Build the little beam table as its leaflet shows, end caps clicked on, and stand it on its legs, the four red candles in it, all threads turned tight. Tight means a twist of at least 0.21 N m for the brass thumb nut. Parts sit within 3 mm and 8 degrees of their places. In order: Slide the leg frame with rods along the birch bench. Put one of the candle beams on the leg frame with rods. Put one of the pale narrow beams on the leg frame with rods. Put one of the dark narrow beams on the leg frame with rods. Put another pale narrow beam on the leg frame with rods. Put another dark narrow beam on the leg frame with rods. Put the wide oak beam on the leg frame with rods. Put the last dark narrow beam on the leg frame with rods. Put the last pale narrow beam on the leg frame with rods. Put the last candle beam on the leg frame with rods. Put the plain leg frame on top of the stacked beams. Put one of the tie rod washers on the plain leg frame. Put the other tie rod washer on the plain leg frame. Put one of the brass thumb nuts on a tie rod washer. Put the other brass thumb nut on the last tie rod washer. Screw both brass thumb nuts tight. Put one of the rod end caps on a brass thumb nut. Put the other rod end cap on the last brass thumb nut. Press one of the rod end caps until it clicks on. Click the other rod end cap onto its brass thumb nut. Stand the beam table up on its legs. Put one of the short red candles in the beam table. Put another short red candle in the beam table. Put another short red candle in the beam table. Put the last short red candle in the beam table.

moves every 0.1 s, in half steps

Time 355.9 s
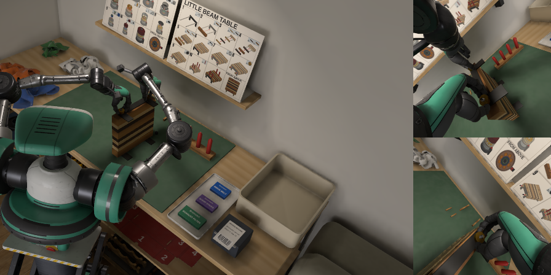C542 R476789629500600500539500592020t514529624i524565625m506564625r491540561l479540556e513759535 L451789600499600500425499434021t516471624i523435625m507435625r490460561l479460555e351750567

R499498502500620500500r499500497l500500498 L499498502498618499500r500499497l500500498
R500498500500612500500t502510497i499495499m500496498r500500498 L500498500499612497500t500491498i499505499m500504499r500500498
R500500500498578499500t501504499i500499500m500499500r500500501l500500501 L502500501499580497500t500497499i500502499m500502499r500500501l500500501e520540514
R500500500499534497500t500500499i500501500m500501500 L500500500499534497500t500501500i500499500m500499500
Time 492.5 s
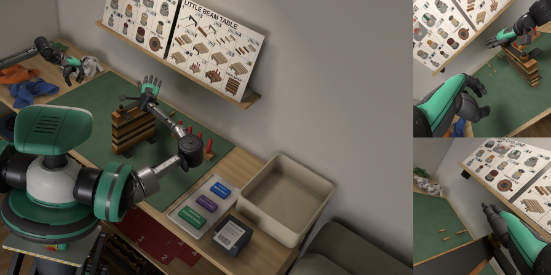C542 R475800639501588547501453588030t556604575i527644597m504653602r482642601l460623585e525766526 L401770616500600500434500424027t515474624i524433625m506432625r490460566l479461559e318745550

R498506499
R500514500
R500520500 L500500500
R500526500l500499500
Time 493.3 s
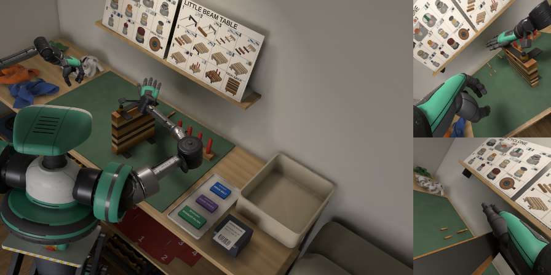C542 R475804639501588547501453588030t556604575i527644597m504653602r482642601l460623584e525768526 L400770615500600500434500424027t515474624i524433625m506433625r490460566l479461559e318745550

hold
hold
hold
R502536501
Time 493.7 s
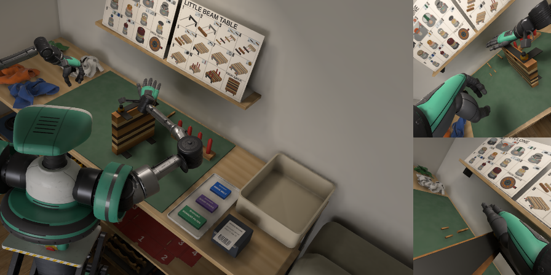C542 R475804639501589546501454589030t556604575i527644597m504653602r482642601l460623585e525768527 L400770615500600500434500424027t515474624i524433625m506433625r490460566l479461559e318745550

R502540501
R503546499
R503554499
R503558499
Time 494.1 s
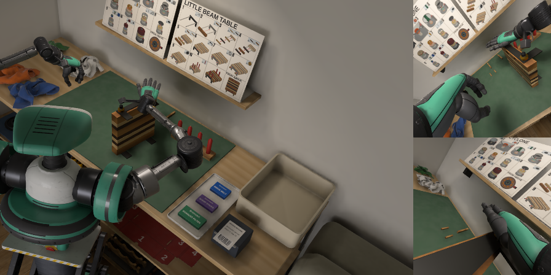C542 R475804639501589546500454589030t556604575i527644597m504653602r482642601l460623585e525768527 L400770615500600500434500424027t515474624i524433625m506433625r490460566l479461559e318745550

R503560499
R503562499
hold
hold
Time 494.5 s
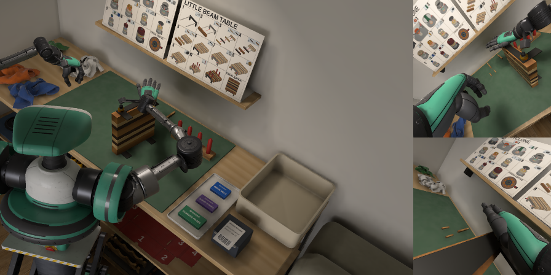C542 R475804639501589545500455589030t556604575i527644597m504653602r482642601l460623585e525768527 L400770615500600500434500424027t515474624i524433625m506433625r490460566l479461559e318745550

R501504505499500502500 L503502506
hold
hold
R502506501r500499500
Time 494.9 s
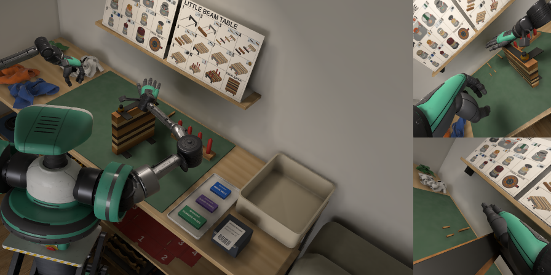C542 R475804640500590543500457590030t556604575i527644596m504653602r482642601l460623585e524768527 L401770616500600500434500424027t515474624i524433625m506432625r490460566l479461559e318745550

Rr500503496
R503500499504500500500
R504490498507502500500
R505482496509502501500
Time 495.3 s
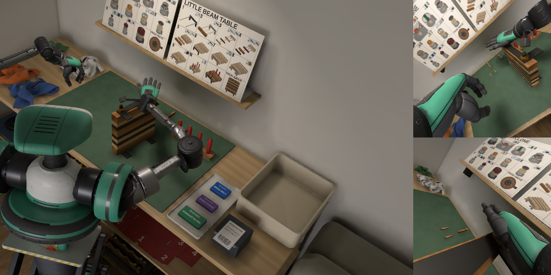C542 R475803639501589546500454589030t556604575i527644596m504653602r483642602l460623585e525768527 L401770616500600500434500424027t515474624i524433625m506433625r490460566l479461559e318745550

R503474495509502501500
R502476497506502501500
R499486497
hold
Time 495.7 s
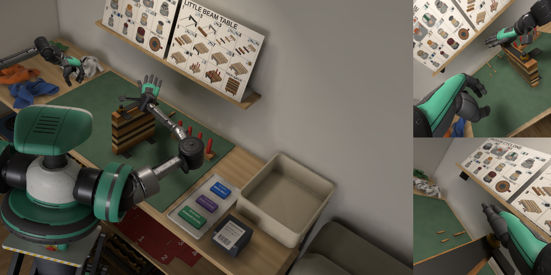C542 R475799639501587549502451587030t556604575i527644596m504653602r483642601l460623585e526768525 L401770616500600500434500424027t515474624i524433625m506433625r490460566l479461559e318745550

hold
hold
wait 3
R500502500
hold
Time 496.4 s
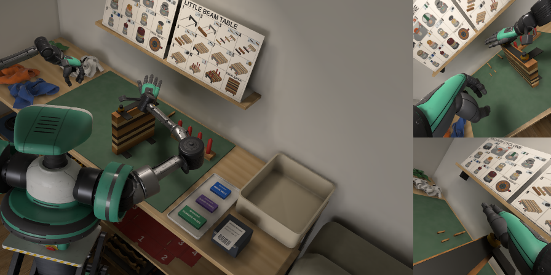C542 R475800639501587549502451587030t556604575i527644596m504653602r483642601l460623585e526768525 L401770616500600500434500424027t515474624i524433625m506433625r490460566l479461559e318745550

hold
hold
R498490499
R497482498
R483476490e494480503
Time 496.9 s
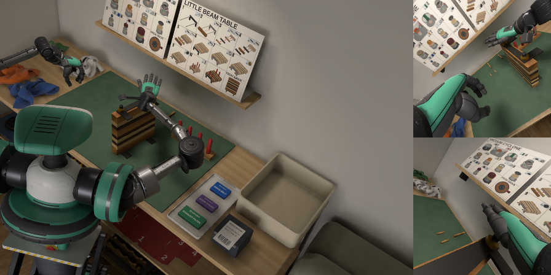C542 R475798639501587549502451587030t556604575i527644596m504653602r483642601l460623585e526768525 L401770616500600500434500424027t515474624i524433625m506433625r490460566l479461559e318745550

R464480479e492482505
R440476460500490500500
R427480443498480499500
R425480426498470499500
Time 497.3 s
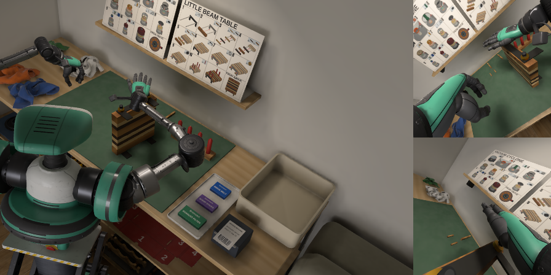C542 R463793630497587549494451587030t556604575i527644596m504653602r483642601l460623585e526765525 L401770616500600500434500424027t515474624i524433625m506432625r490460566l479461559e318745550

R429492416497466498500e519488472
R440504416498472499500
R451516422497480501500
R463528441
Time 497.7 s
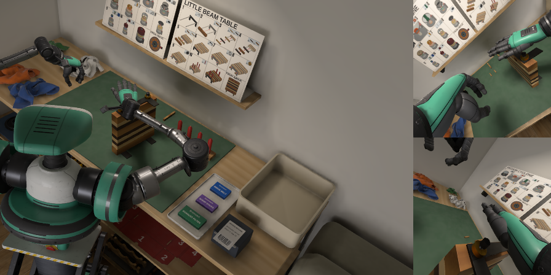C542 R451795614489588546479452585030t556604575i527644596m504653602r483642601l460623585e529764520 L401770616500600500434500424027t515474624i524433625m506433625r490460566l479461559e318745550

R474530461
R482530483
R490524494
R496514500
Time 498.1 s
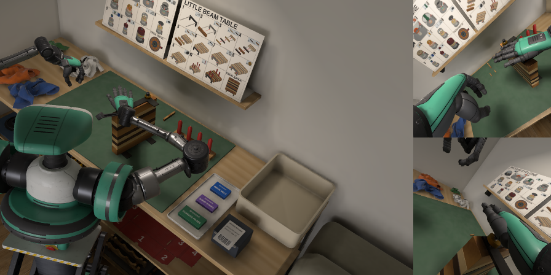C542 R448800611489588546479453586030t556604575i527644596m504653602r483642601l460623585e530767520 L401770616500600500434500424027t515474624i524433625m506432625r490460566l479461559e318745550

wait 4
R500498500
hold
R500498500
hold
hold
R500504500
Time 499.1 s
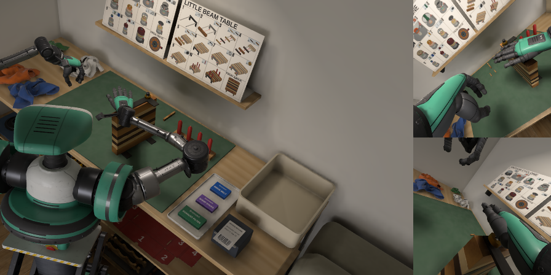C542 R448800611489588546479453586030t556604575i527644596m504653602r483642601l460623585e530767520 L401770616500600500434500424027t515474624i524433625m506432625r490460566l479461559e318745550

R500508500
R500518500
R501524498
R501530498
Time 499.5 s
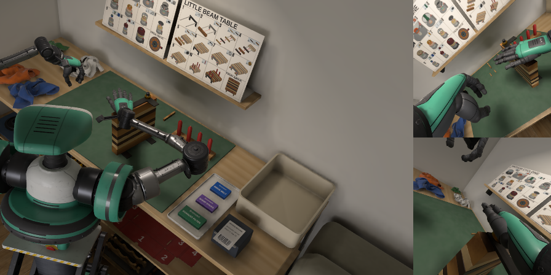C542 R448803611489588546479452585030t556604575i527644596m504653602r483642601l460623585e530769520 L401770616500600500434500424027t515474624i524433625m506433625r490460566l479461559e318745550

R501532498e499506502
R501540498e498510503
R501548498
R501552498
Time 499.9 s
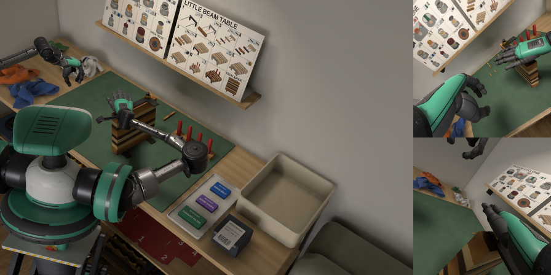C542 R447804611489588546478453586030t556604575i527644596m504653602r483642601l460623585e529768521 L400770615500600500434500424027t515474624i524433625m506433625r490460566l479461559e318745550

R501554498
R502502504500500500500 L502502504
R502502504500500500500
hold
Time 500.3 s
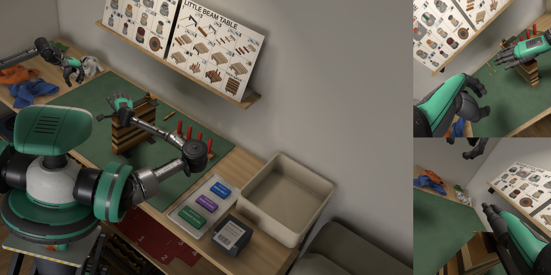C542 R448804611490590543477456587030t556604575i527644596m504653602r483642601l460623585e529767521 L401771616500600500434500424027t515474624i524433625m506432625r490460566l479461559e318745550

hold
hold
R500502500
R500500500
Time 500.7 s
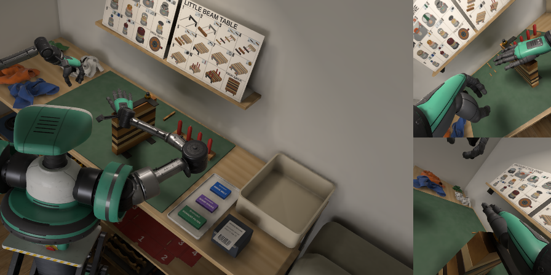C542 R448804611490589544477455586030t556604575i527644596m504653602r483642601l460623585e529768521 L401770616500600500434500424027t515474624i524433625m506433625r490460566l479461559e318745550

R501486498502500504500
R503468495501502503500
R506444490489502498500
R508430486474502494500e488440500
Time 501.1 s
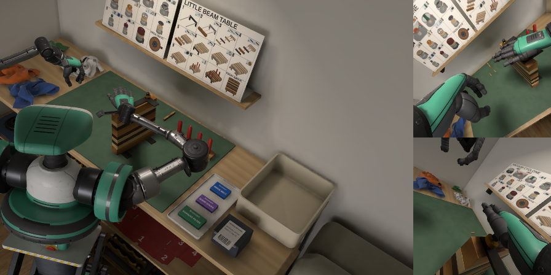C542 R449797610490591540478459588030t556604575i527644596m504653602r483642601l460623585e529766520 L401770616500600500434500424027t515474624i524433625m506432625r490460566l479461559e318745550

R509420485461500491500e477430503
R510418483458500489500e471434510
R508424482456500488500e464444518
R507432483459498490500e463454520
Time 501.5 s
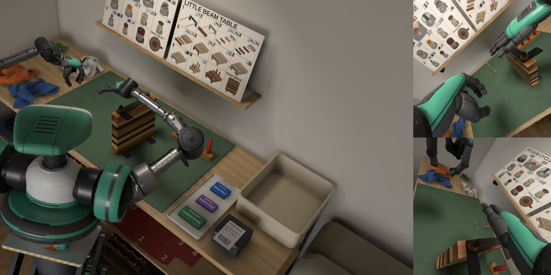C542 R451782606497599513477487596030t556604575i527644596m504653602r483642601l460623585e524753522 L401771616500600500434500424027t515474624i524433625m506433625r490460566l479461559e318745550

R505448487469498493500
R503468490481500496500
R501486494
hold
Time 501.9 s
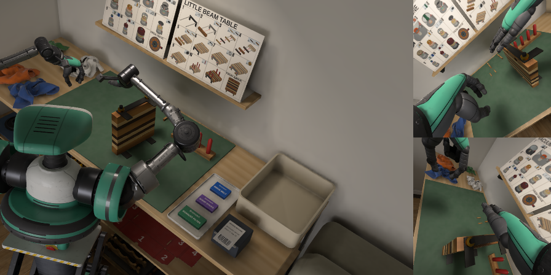C542 R452776604500600501476499597030t556604575i527644596m504653602r483642601l460623585e520748524 L401770616500600500434500424027t515474624i524433625m506433625r490460566l479461559e318745550

R498500499500500500500
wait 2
R500500500
Rt501500500i500499501
Rt514488507i499493508m501496504r500499500
